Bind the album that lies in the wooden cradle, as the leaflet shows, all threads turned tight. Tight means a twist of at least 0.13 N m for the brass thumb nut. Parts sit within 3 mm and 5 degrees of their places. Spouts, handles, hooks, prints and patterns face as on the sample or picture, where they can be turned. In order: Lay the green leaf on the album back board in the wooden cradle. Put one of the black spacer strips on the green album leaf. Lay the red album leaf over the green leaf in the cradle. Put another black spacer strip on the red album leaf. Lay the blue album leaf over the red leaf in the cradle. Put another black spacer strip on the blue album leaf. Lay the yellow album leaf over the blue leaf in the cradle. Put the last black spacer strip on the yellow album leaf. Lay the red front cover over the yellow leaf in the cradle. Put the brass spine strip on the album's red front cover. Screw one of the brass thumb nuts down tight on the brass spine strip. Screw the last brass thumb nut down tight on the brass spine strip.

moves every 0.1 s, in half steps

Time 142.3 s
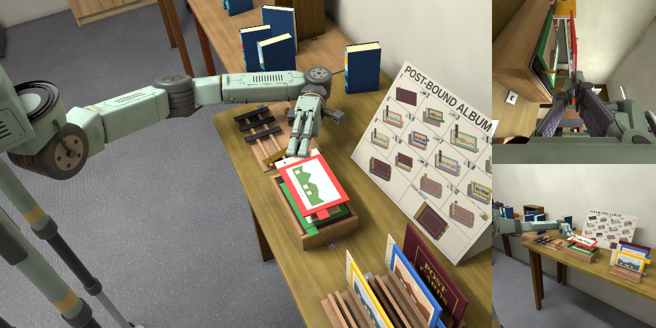C545 R502678430472500404500400500002e431666479

R500502500500500500500
hold
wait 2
R500504500
R498508500
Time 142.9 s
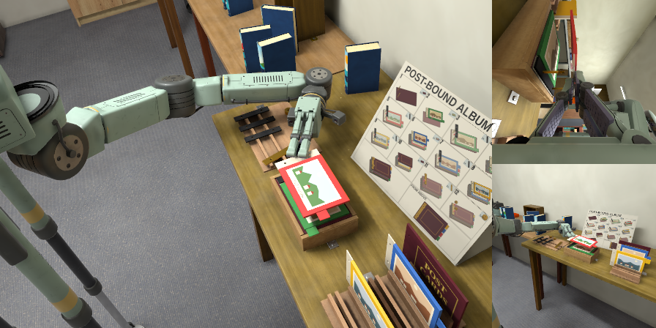C545 R502679431472500404500400500002e431666479

R498510500
R498512502
R498512500
R498508500
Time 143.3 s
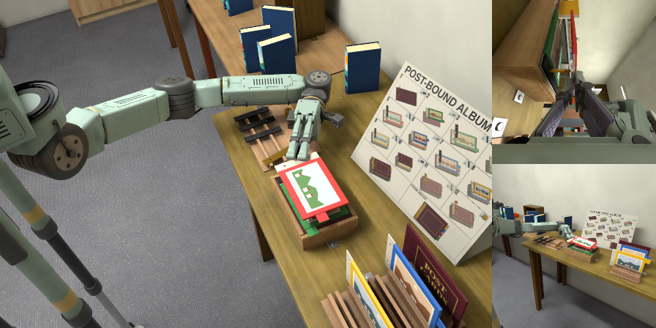C545 R502681431472500404500400500002e431667479

R500506500
R500506500
R500506500
R500506500
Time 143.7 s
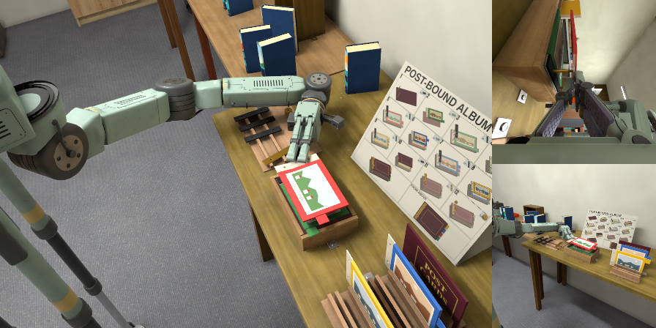C545 R502682431472500404500400500002e431667479

R500510500
R500512500
R500510500
R500508500
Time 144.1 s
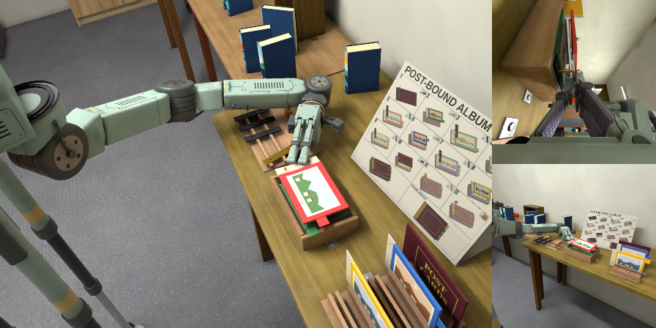C545 R502684431471500404500400500002e431668478

R500506500
hold
hold
hold
R500502500
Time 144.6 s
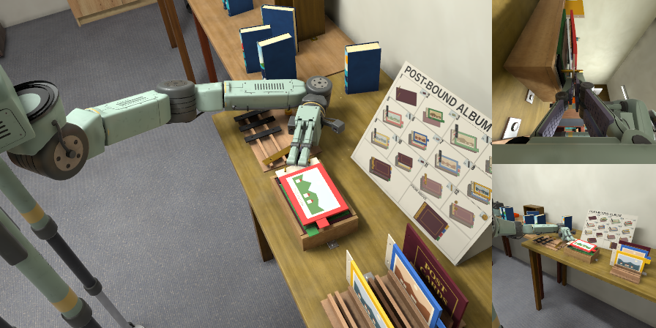C545 R502685431471500404500400500002e431668478

R500504500
R500504500
R500504500
hold
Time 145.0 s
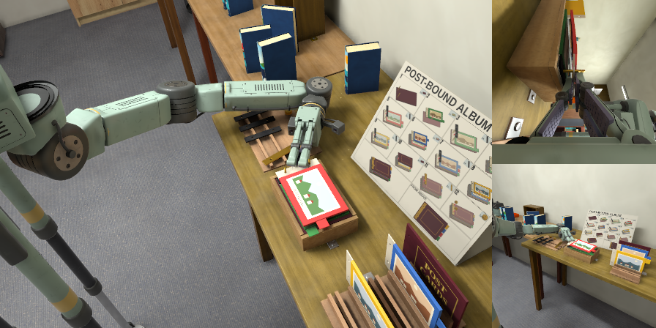C545 R502686431472500404500400500002e431669478

hold
hold
R500500500500500500510
hold
hold
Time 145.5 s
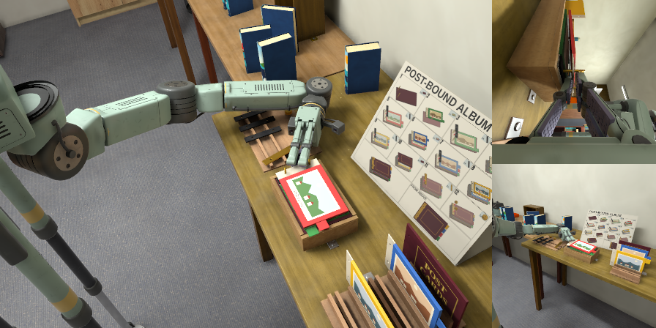C545 R502686431472500404500400500008e431669478

R500500502
R498504504
R495504509502498500492
R494500515508496499500
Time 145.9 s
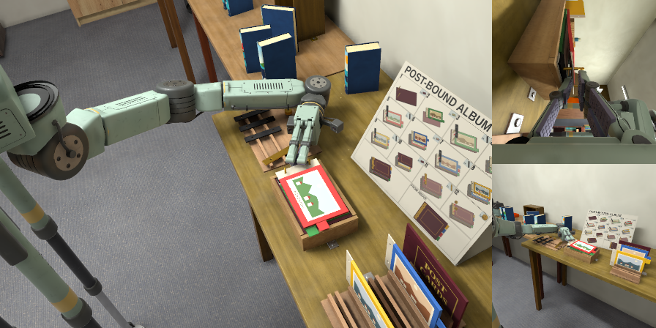C545 R502686432472501404499400500014e431669478

R494496519516492498500
R491492521525488497500
R491492525533484496500e450456544
R491490525539482495500e444444547
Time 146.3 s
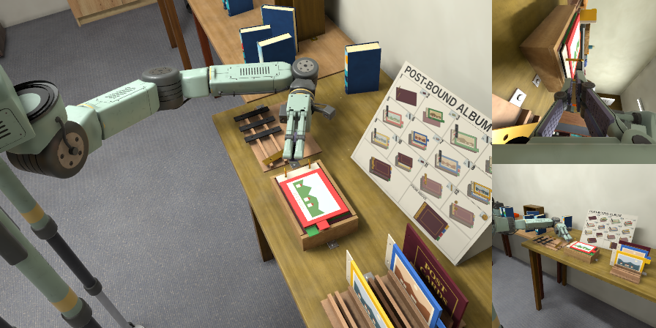C545 R500684437482521404498402479005e423663485

R491490523545480494500
R489490523547478492500
R489488525549478492500
R487488525549478494500
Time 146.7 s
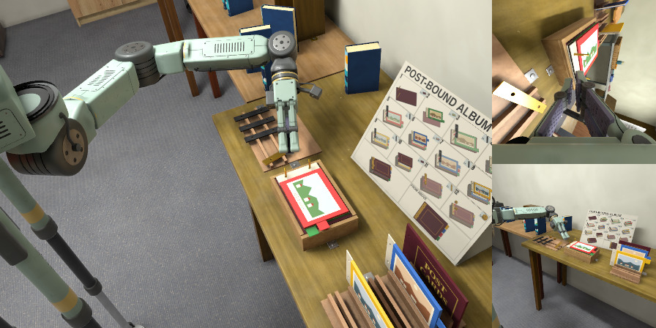C545 R498682442498554416499416446005e410649494

R487488525549478494500
R485490524547478492500
R485490524547478492500
R485490524549476492500
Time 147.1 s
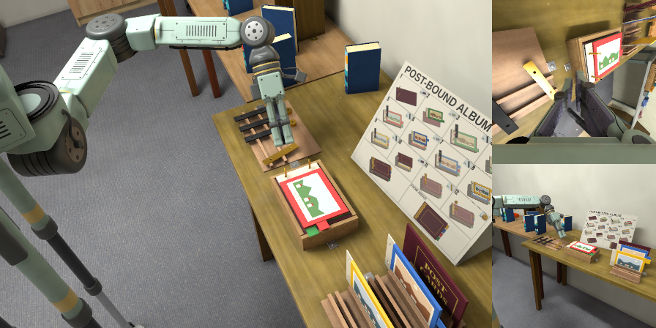C545 R494680447514579441506440420005e398631498

R485492524549476494500
R485496526549478494500
R485498524547478492500
R485504522547478492500e487416478
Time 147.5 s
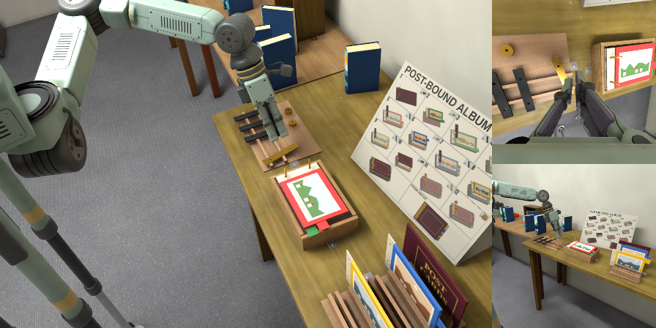C545 R491679452526594477519471406005e391610495

R485508520543480493500e498452486
R490512517537482495500e507484495
R492512513533486496500e514502500
R495512507523490497500e516512502
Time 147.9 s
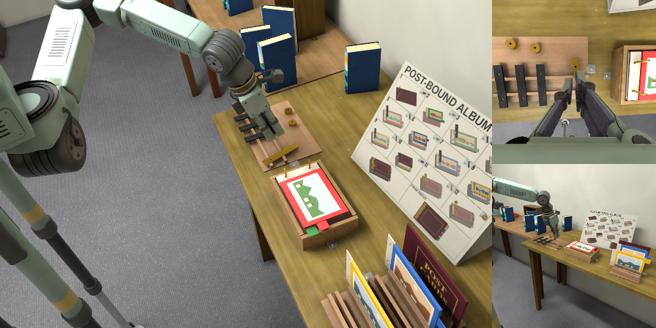C545 R489682455531595505529495405005e391604494

R498508504514492498500e514518504
R500506502508496499500e510514503
hold
hold
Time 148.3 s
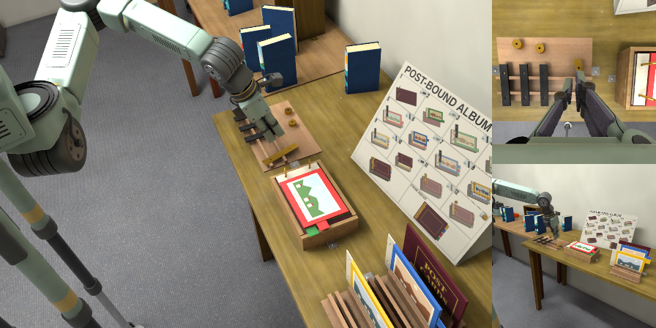C545 R489683455532594510532500405005e393607494

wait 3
R498500502500500500522
R497502508
R493504521
R487508537500500502500
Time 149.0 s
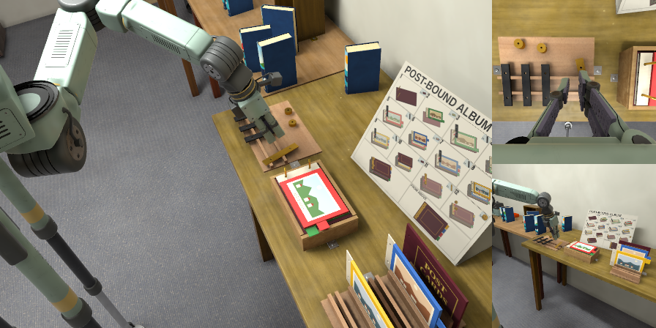C545 R488683457532594510532500405020e391607494

R481518552
R478528560
R481534556
R485536540
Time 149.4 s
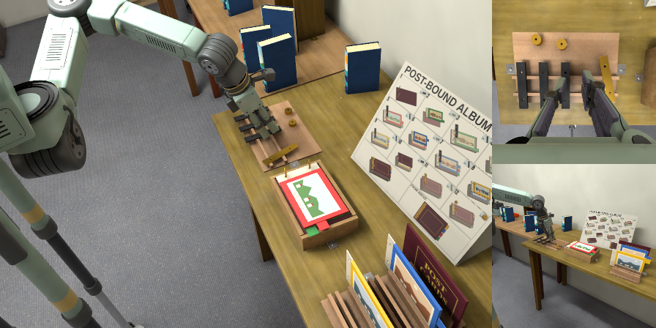C545 R484689469531595510532500405027e383611496

R491532523
R497526510
R500518502
R500510500
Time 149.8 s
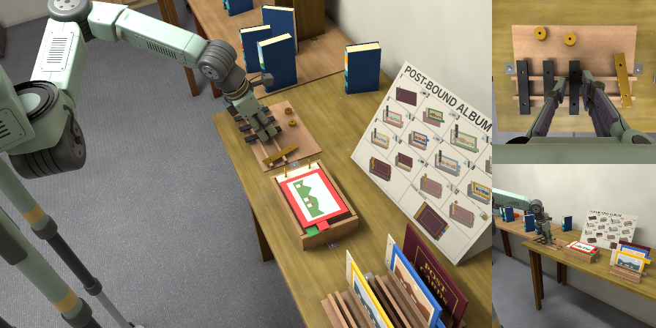C545 R483694472531595510532500405027e382614496

R500504500
R500502500
hold
hold
R500500500500500502473
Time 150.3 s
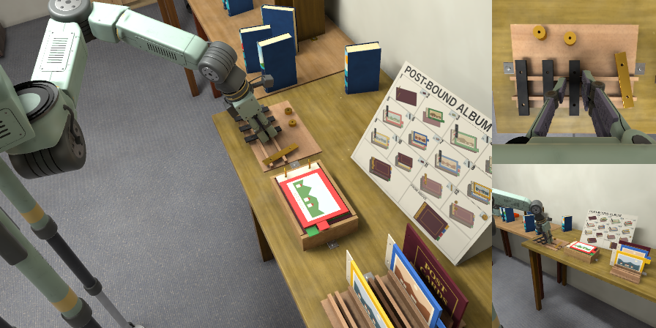C545 R483695472531595510532500405027e382614497

hold
R500500500500500500500
hold
hold
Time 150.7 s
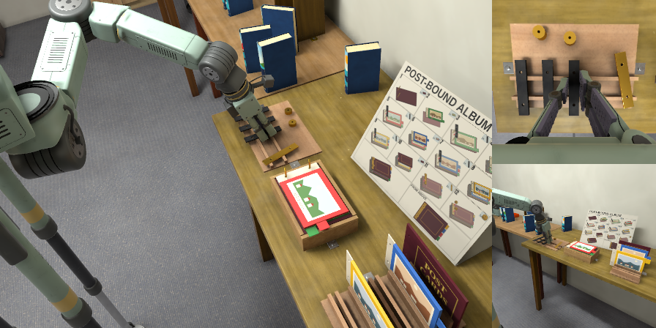C545 R483695472530595510532500405018e382614497

hold
hold
hold
R500496500
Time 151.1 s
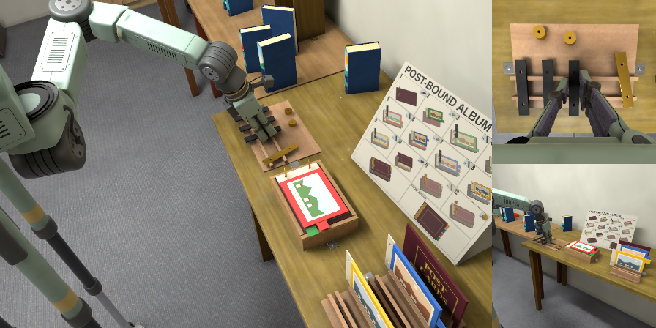C545 R483695472530595510532500405018e382614497

R502488498
R503474494
R503458488
R507446479
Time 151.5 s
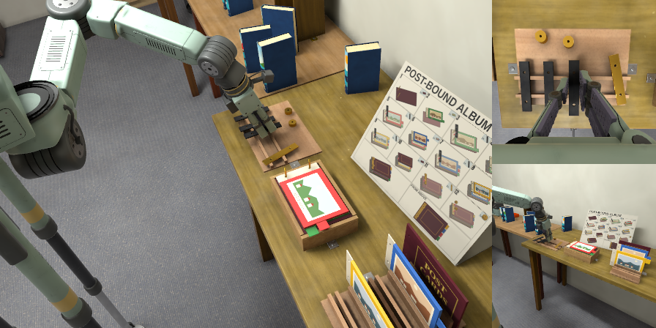C545 R483690471530595510532500405018e382612496

R515436464
R521436448
R525444433e547486494
R528460421e563508498
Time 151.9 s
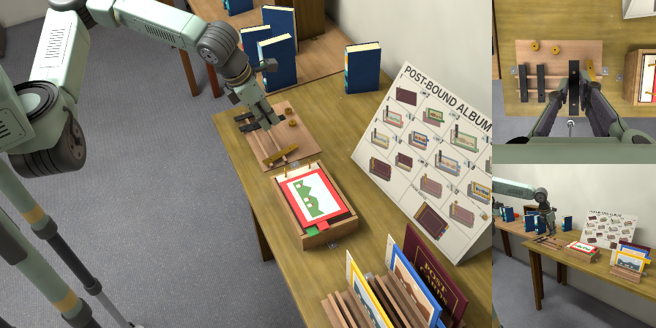C545 R486678462530595510532500405018e388606494

R533476411e575502493
R533490409e580490486
R531500413
R527508425
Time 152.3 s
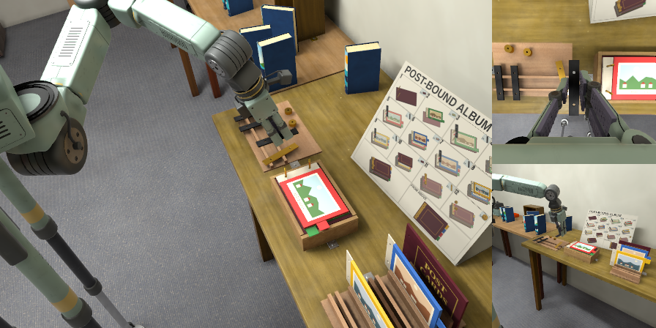C545 R494674441530595510532500405018e405605491

R522510440
R516508456
R509504473
R504502486
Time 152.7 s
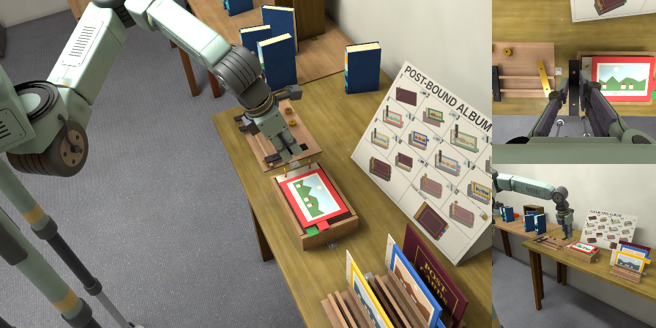C545 R497675432530595510532500405018e415604488

hold
hold
R500500500
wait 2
R504502497
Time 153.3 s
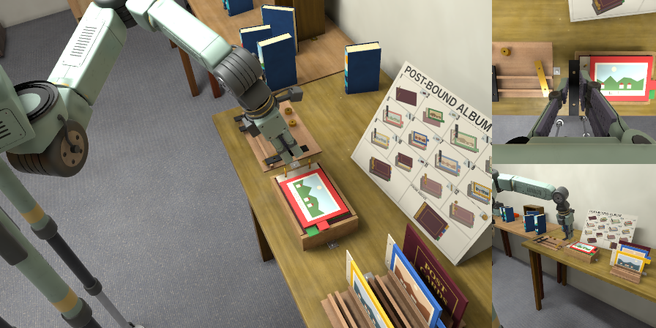C545 R497675431530595510532500405018e415604488

R509502493
R516504486
R520504482
R520506484
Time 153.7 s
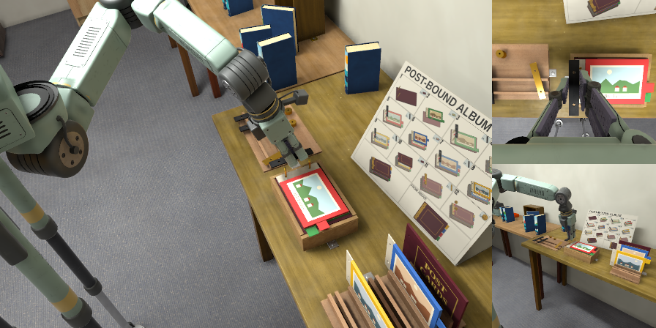C545 R500676428530595510532500405018e420604486

R516506486
R509506493500500498500
R502506496
R500508500
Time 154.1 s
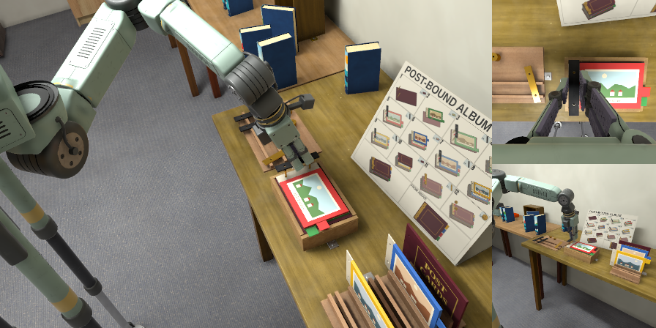C545 R503677426531595510532500405018e423605485

R500506500
R500506500
R500506500
R500508500
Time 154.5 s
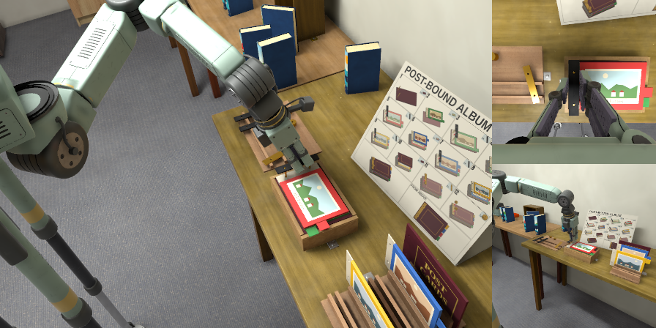C545 R503679426531595510532500405018e423606485

R500510500
R500512500
R500510500
R500508500
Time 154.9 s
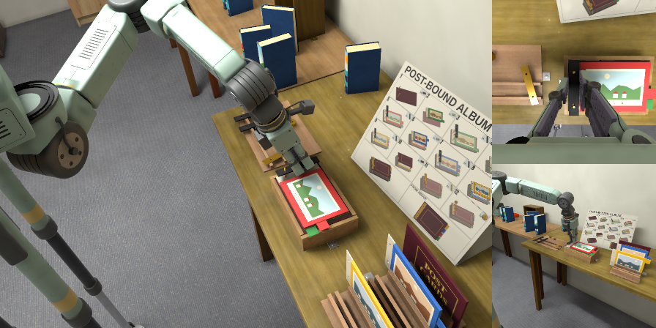C545 R503681427531595510532500405018e423607485

hold
hold
hold
R500502500
hold
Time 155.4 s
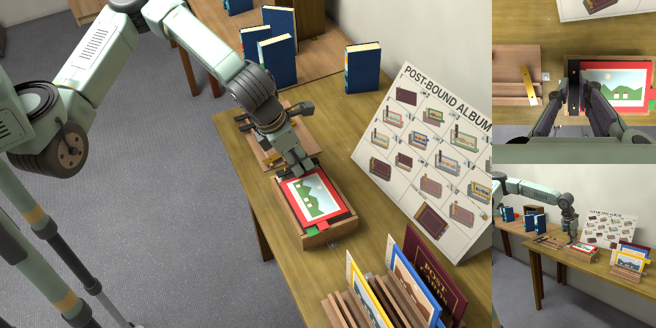C545 R503682427531595510532500405018e423607486

R500504500
R500504500
hold
hold
hold
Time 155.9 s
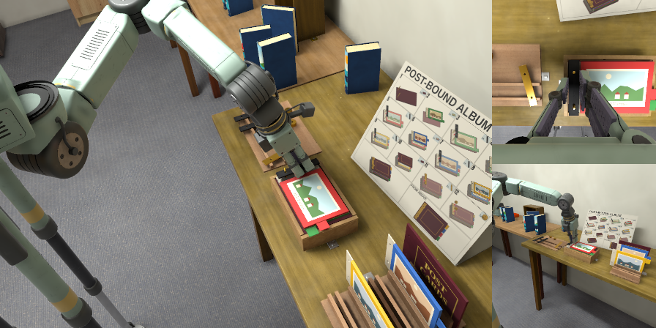C545 R503682427531595510532500405018e424607486

R500500500500500500510
R500500500500500500508
hold
hold
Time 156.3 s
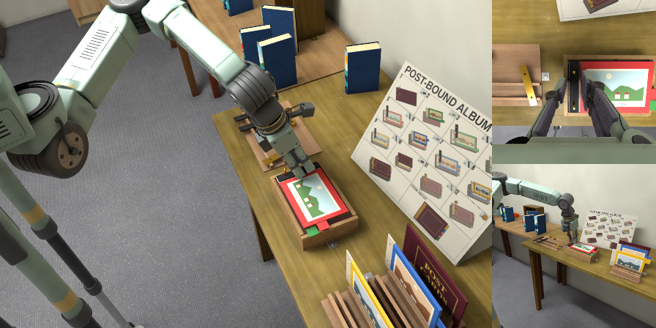C545 R503682427531595510532500405026e423607486

R500490500
R500474500
R500456500
R500448500e492488499
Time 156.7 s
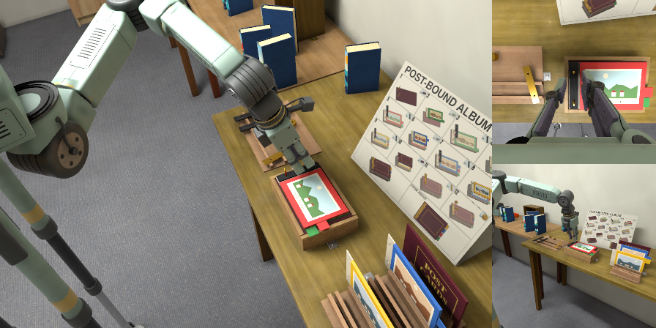C545 R503677426531595510532500405026e422605485

R500456500e496504503
R500478500e501518506
R500494500e503518504
hold
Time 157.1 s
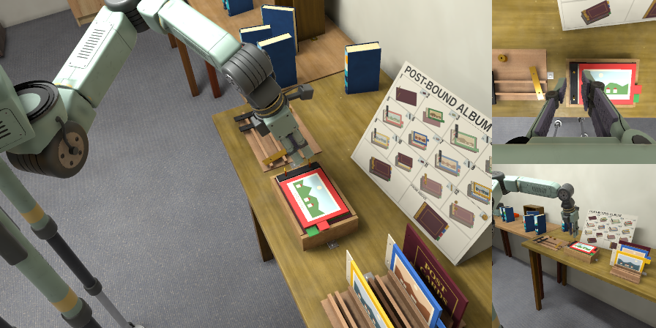C545 R503671426531595510532500405026e422607486

hold
hold
hold
R502502496500504502500
R507502489498512502500
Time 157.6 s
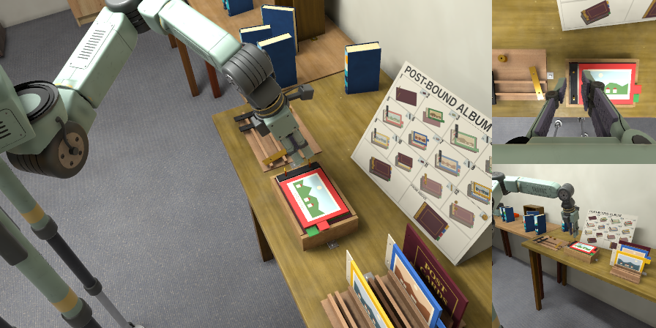C545 R503671426531595510531500405026e422607486

R512504481494520501500
R517504474492526503500
R521504464490532503500
R526506457488538501500
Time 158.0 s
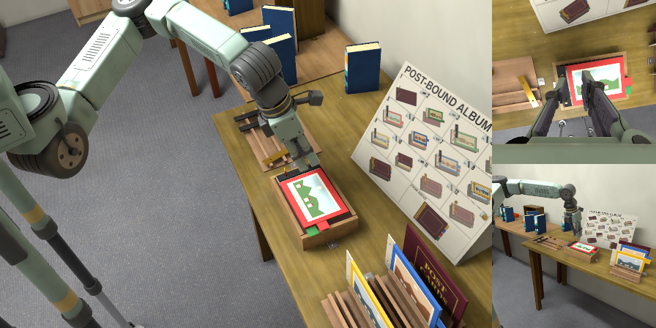C545 R506672422530595501516496401026e425612486

R528506453486544498500
R532504450482550496500
R533502444481554492500
R535502442481556488500
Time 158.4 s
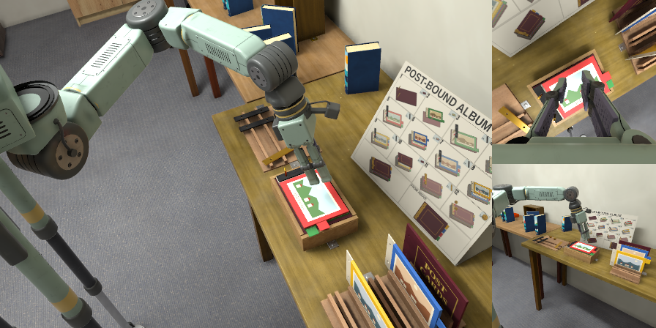C545 R513673410528593477477484404026e430622486

R537502442480556483500
R537500442478556479500e524554489
R539500444479554475500e522552489
R539498448479550473500e524556483
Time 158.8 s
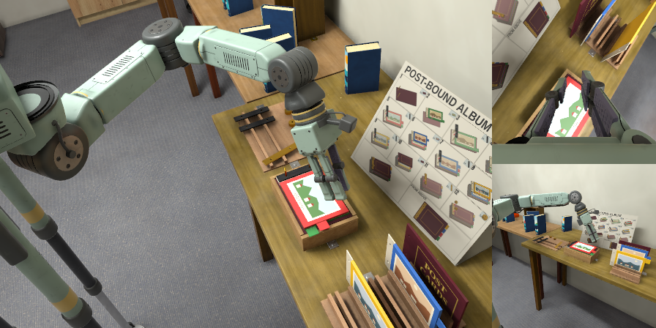C545 R521673397526584453439477425026e435633483

R536498452479546471500e518562484
R536500456482540470500e516552484
R531504462484534470500e514550484
R530502467484530470500e512546483
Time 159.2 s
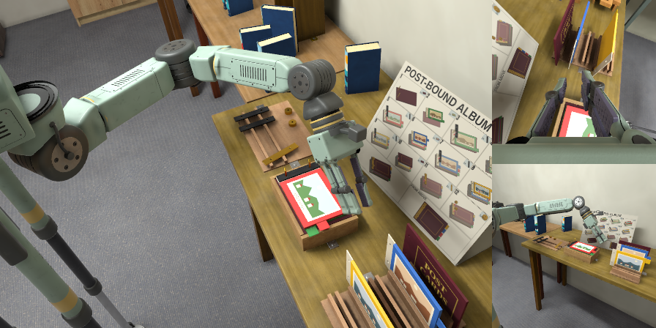C545 R528673388525571435415484450026e440645479

R528500471485526472500e510542483
R523502477489520476500e508536485
R518504482491514479500e505528489
R514504488494510485500e503520492
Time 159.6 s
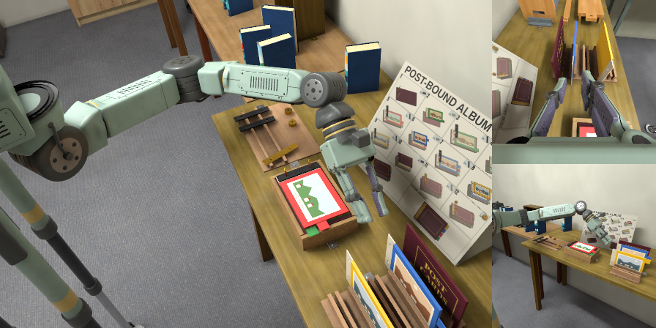C545 R533674383526561425407495464026e442653476

R509502493495506489500e503512494
Re500506498
hold
R500500500500500500500
